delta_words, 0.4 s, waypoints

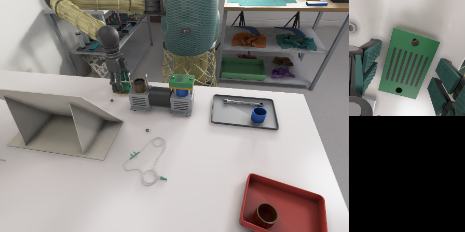R -288 561 797, 0 100 -1, 22 1 98, 76. Base. Camera 603, -4 71 71, 100 5 0

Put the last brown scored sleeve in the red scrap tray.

R right 17 up 132 near 17 tipaway 1 tipleft 4 B500500500
